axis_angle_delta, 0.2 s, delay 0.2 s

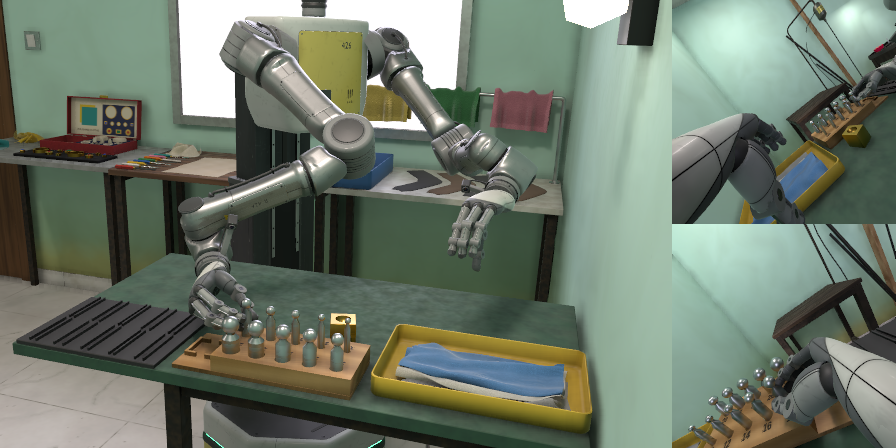R 525 -564 845, 93 16 -34, 17 -99 -1, 13, tips 16 37 134, 26 65 135, 7 66 135, -11 47 60. L 716 -213 927, 13 -48 -87, -24 84 -49, 93, tips 10 4 133, 25 -106 136, 6 -106 136, -11 -107 132. Base. Camera 1356 -1152 1303, -69 66 -28, 69 73 2

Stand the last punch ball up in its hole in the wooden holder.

right position: 0.0 0.0 0.0; gripper: 1.6; thumb: 0.0 -0.2 0.0; index: 0.0 0.3 0.0; middle: 0.0 0.3 0.0; ring: 0.0 -0.1 0.0
left position: 0.0 0.0 0.0; gripper: 9.4; thumb: 0.0 0.0 0.0; middle: 0.0 0.0 0.0; ring: 0.0 0.0 0.0
base: 0.0 0.0 0.0
